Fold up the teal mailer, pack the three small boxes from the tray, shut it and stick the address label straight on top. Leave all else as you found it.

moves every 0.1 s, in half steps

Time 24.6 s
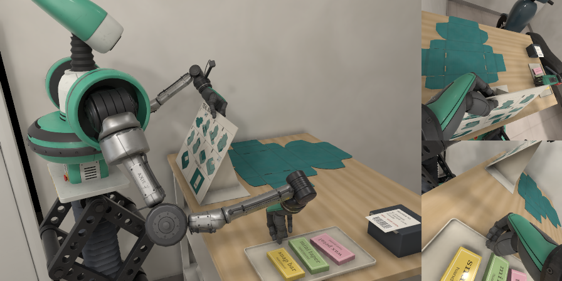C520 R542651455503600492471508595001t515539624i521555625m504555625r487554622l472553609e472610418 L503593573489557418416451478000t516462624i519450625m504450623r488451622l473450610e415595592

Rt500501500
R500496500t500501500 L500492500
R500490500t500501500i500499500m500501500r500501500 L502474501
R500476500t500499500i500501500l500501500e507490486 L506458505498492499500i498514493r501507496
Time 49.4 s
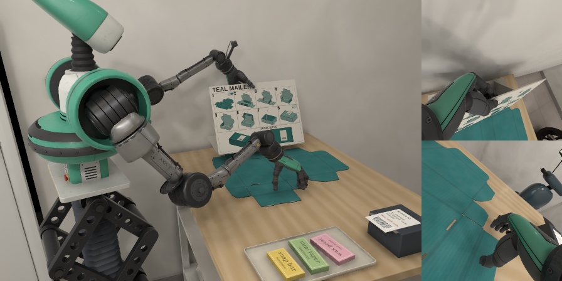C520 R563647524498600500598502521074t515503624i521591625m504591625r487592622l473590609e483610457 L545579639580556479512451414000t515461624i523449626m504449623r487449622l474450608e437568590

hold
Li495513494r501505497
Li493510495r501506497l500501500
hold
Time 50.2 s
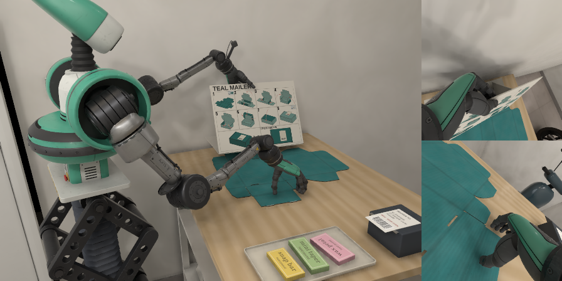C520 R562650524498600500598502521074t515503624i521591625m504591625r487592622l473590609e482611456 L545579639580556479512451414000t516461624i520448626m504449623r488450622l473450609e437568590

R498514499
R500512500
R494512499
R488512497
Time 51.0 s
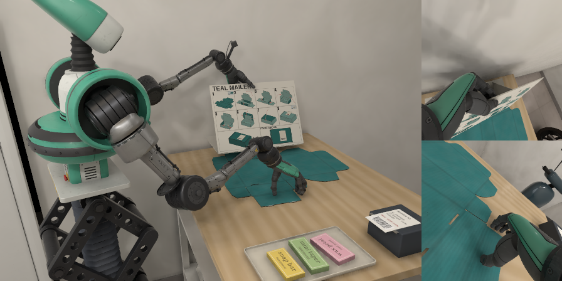C520 R561651524498600500598502521071t514505624i521591625m504592625r487592622l473590609e481612456 L545579639580556479512451414000t516461624i521448626m504449623r488450622l473451609e437568590

Rt502495500
R488512492
R480512482t502494500
R472512471498498499500
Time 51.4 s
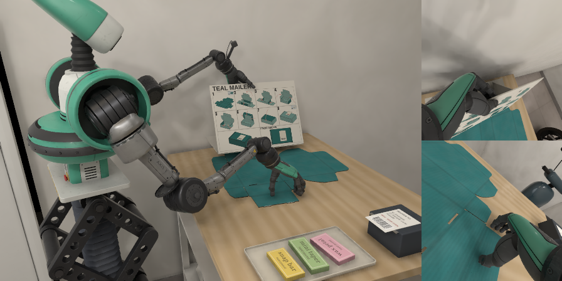C520 R560652522498600500598502521073t517503624i521591625m504592625r487592622l473590609e480613454 L545579639580556479512451414000t516461624i521448626m504449623r488450622l473451609e437568590

R466512464
R461512460t498496500m500498500
R460512457500498500500t497497500
R462512458t496498500m500498501
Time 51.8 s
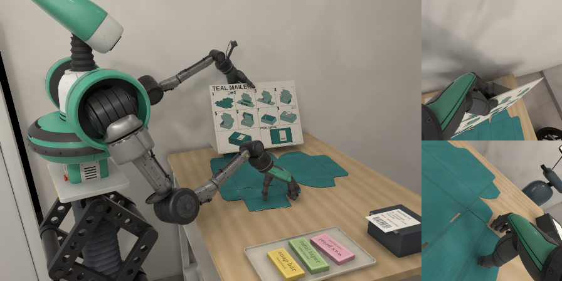C520 R553652515498600500598502522076t518500624i521591625m504591625r487592622l473590609e474616446 L545579639580556479512451414000t516461624i521448626m504449623r488450622l473451609e437568590

R463512456
R467512462t495500500e477506456
R471512467497498501500t496501500
R482512478t496501500m500498500
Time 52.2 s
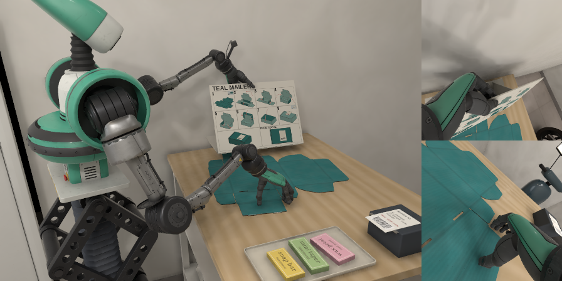C520 R547652509498600500597502523077t516500625i521591625m504592626r487592622l473590609e470617438 L544578639580556479512451414000t516461624i521448626m504449623r488450622l473451609e437568590

Rt496501500
Rt496501500
Rt496501500
R496512494
R491512491500496500500t496502499
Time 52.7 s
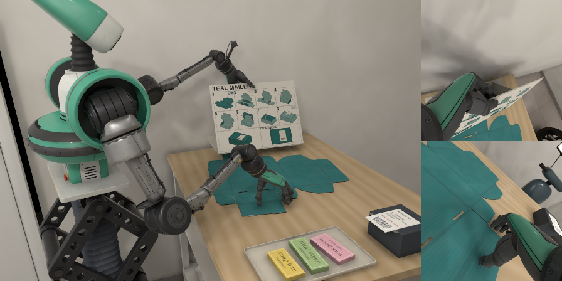C520 R546652508498600500597502523075t516501625i521591625m504592625r487592622l473590609e469617437 L545579639580556479512451414000t516461624i521448626m504449623r488450622l473451609e437568590

R483512485500492500500t495502499m499498500
R473512477498488499500 Lt503473487
R469512472498486499500
R463512465498488499500m500499500
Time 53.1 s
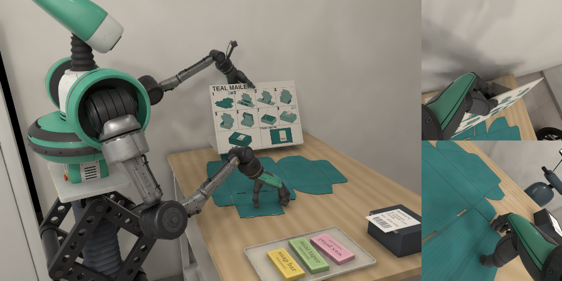C520 R543652505498600500596502528073t515504624i521592625m503591625r487592622l473590609e467617431 L545579639580556479512451414000t516461624i521448626m504449623r488450622l473451609e437568590

R461512460500490500500t496498500i501499500
R459512454499492502500t496498500
R459512452497492501500
R457512451498492499500i500498500m501499500
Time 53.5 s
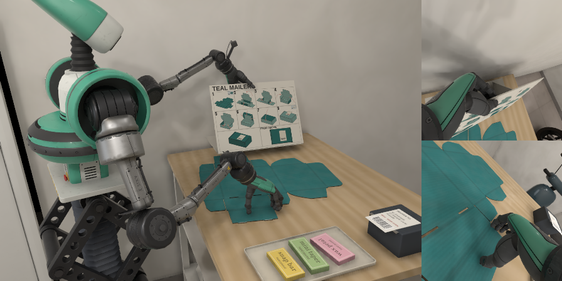C520 R535652496498600500594502535075t514502624i521592625m504592625r487592622l473590609e461616421 L545579639580556479512451414000t516461624i521448626m504449623r488450622l473451609e437568590

R457512451499492502500
R457512451499494502500i500498501
R459512454499494502500t498501500
R463512456497494501500i500497501
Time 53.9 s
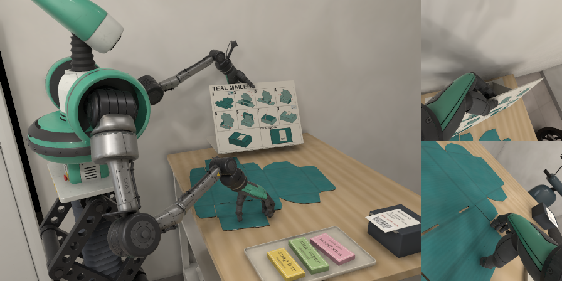C520 R528652488498600500593502538076t513501624i521593625m504592625r487592622l473591609e453613411 L545579639580556479512451414000t516461624i521448626m504449623r488450622l473451609e437568590

R466512460497494501500t499501500
R468512465499494502500i500496500m500498500
R473510472t500502500i500495500
R483510479t500502501m500498501
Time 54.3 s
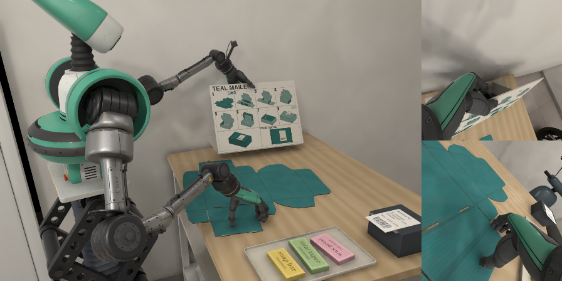C520 R521652481498600500591502541077t514500624i521593625m504591625r487592622l473591609e447609403 L545579639580556479512451414000t516461624i521448626m504449623r488450622l473451609e437568590

R492510489t500503501
Ri500495501
Rt499502500
Rt500505501r500494500l500497501
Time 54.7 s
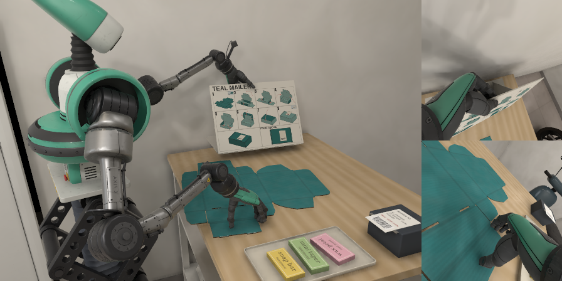C520 R521652480498600500591502541077t515500625i521593626m504591625r487592622l473591609e447608403 L545579639580556479512451414000t516461624i521448626m504449623r488450622l473451609e437568590

R493512488t501510501i500494501m500497500
R486512478t501515500i500491500m500496499
R480512466t500518500i499489500m500494499
R476512458t500520499i499487500
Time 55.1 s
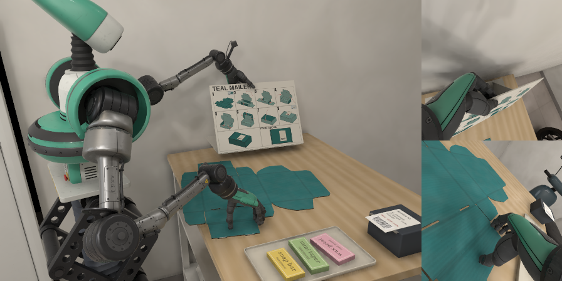C520 R519652478498600500591502542074t516504625i521594625m504591625r488587622l473587610e444607400 L545579639580556479512451414000t516461624i521448626m504449623r488450622l473451609e437568590

R472512451498498499500t499514500i500489501m500496500e465466462
R473512450t499506500i500494500m500499500
R473514450t498499500i500496500
R475514451t497495500i500497500m500501500
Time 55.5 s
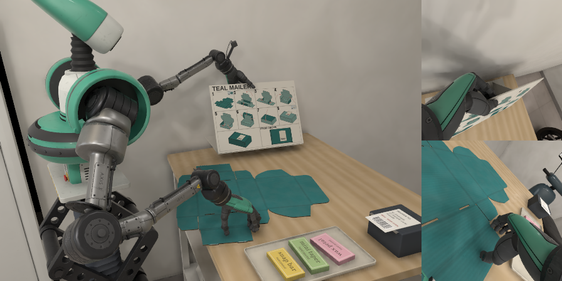C520 R514651468498600499591502542063t518511625i521591625m504588625r488586622l473587610e437600393 L545579639580556479512451414000t516461624i521448626m504449623r488450622l473451609e437568590

R477514456t497494500i500498500m500502500
R481512465t497494500i500500501
R487512476t497494500i500501500
R492512485t497495500r500505500l499504499
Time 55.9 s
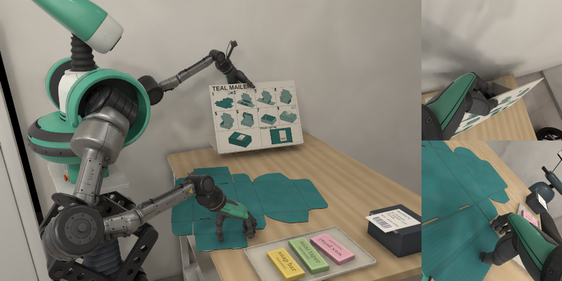C520 R511651461498600499591502542066t518509625i521591626m504590625r488586622l473587610e432595389 L544579639580556479512451414000t516461624i521448626m504449623r488450622l473451609e437568590

Rm500501501l499502499
Rl499504499
Rm500501500r500502500l500505498
R501502494t497494499 L502508496
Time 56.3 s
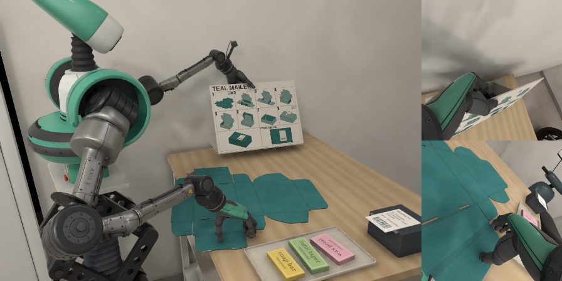C520 R510651461498600499591502542067t518509625i521591625m504591626r487591622l472590609e431594389 L545579639580556479512451414000t516461624i521448626m504449623r488450622l473451609e437568590

R505488494500500500500t497497499i500495500m500495499r500491500l500499500 L503526495
R518474508499510502500t498508500i500491500m500493500r500490500l500492501 L505538494
R530468530499522506500t500521499i500486500m500491500l499494500 L504538495
R537468544498530508500t502532495i500482499m500489499r500495500l499496499 L503534499
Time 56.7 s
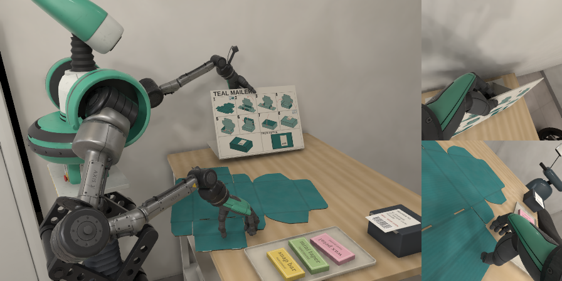C520 R514648463495600499594505535054t515515625i521582625m504584625r487583622l473583611e436598391 L546585638580556479512451414000t516461624i521448626m504449623r488450622l473451609e437571589

R539468545498532510500t500498500i500499500m500498500l499504498 L502526501
R537468544498532510500t499493501i500499500m500496500r500493500l500500499 L500518500
R538470542498532510500t499494502i500496501m500492501r500488500l500493500 L499516497t502473488i498516493
R538472542498532510500t500502500i500494500m500489500l500487500 L498516499
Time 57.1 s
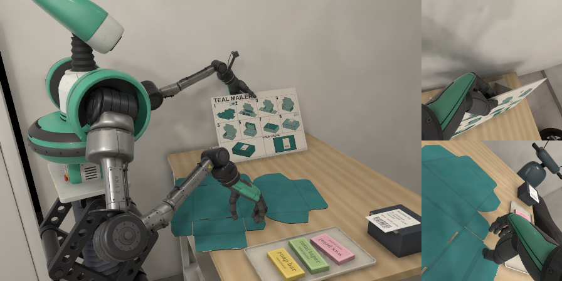C520 R521641472488599499598512513041t515519624i521575625m504577625r487574622l472581609e451609404 L546590639580556479512451414000t516461624i523449626m504449623r488450622l473451609e436573589

R537472544499532511500t500504500i500495500m500494500r500495500l500488500 L498516499i497515493r501505497
R527478532499522506500t500504500i500496500m500495500r500498500l500495500 L498514499t500472487i493511495
R513490515499510502500l500497500
R502498501i500498500m500499500 Li492512495r500502499
